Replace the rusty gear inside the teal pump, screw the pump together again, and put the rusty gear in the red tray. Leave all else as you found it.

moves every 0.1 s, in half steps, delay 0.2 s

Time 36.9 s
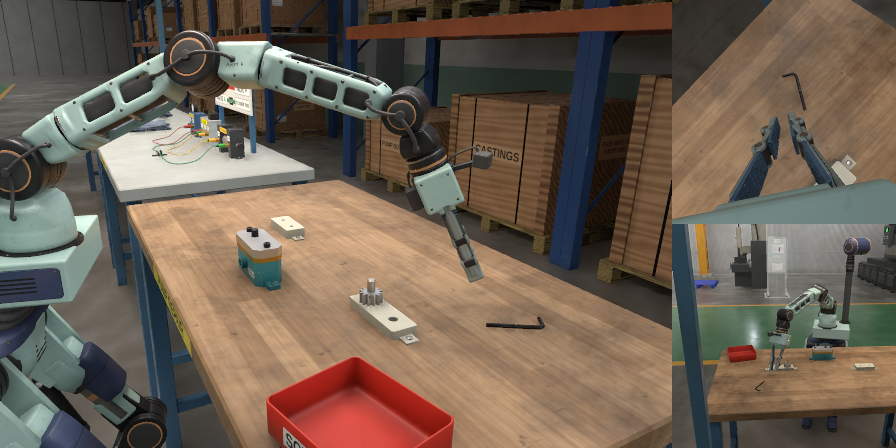C518 R559588454543590495489500401018e445507481

R525526466499502488500
R514512485
hold
hold
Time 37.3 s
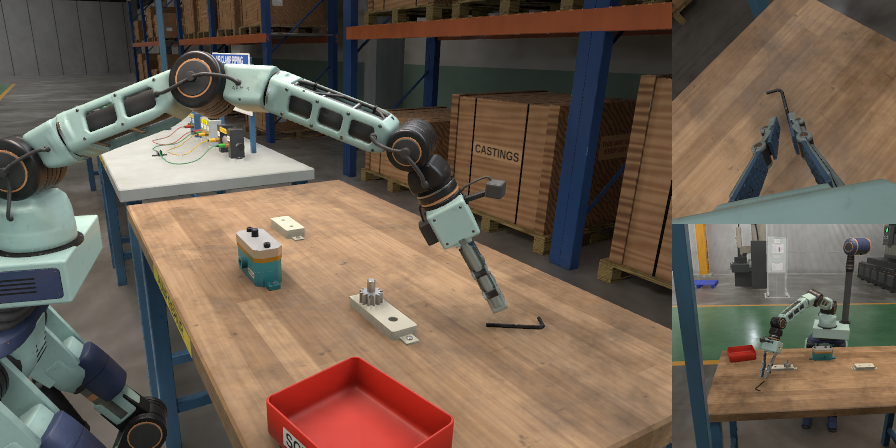C518 R565596445551586494487500401018e448514475

hold
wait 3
R500502497
R500506497
R502510496500498500500
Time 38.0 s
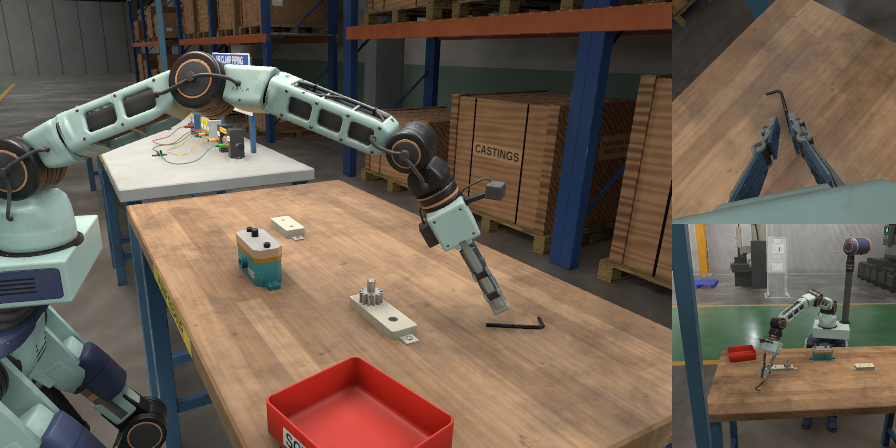C518 R565596445551586494487500401018e448515475

R502510496
R502510496
R502508499500498500500
R502510499
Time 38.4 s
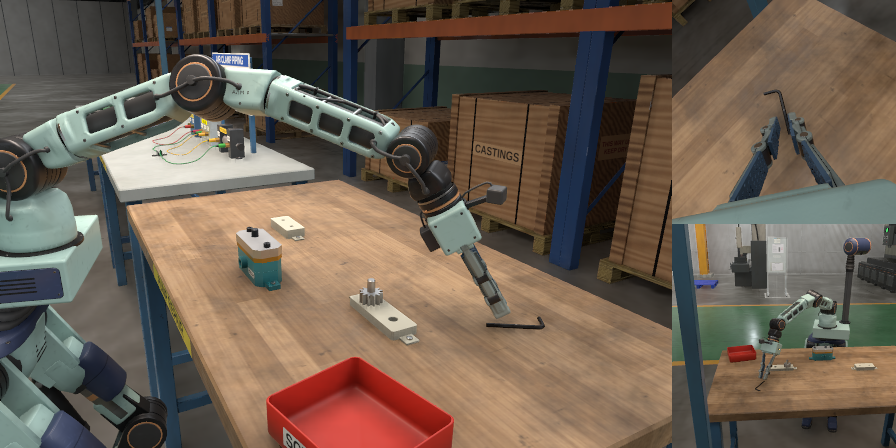C518 R566598444551586494488500401018e448516474

R500510497
R500510500
R500510500
R500512500
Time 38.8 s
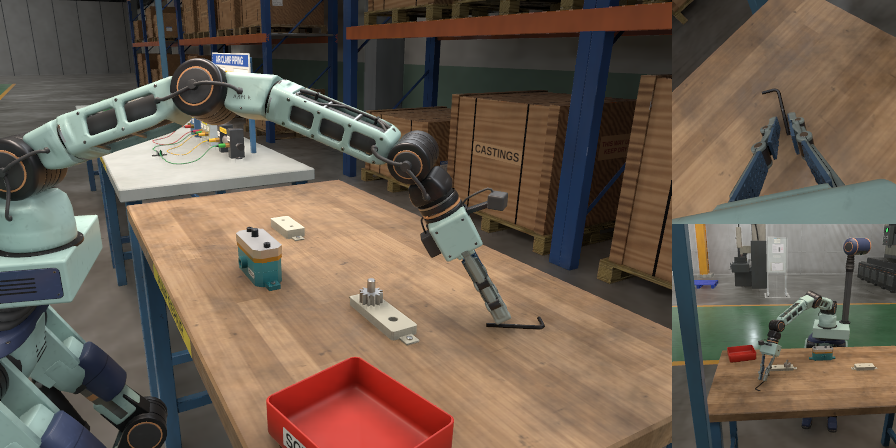C518 R566600443551586494489500401018e449517473

R502512499
R500510500
R500510500
R500512500
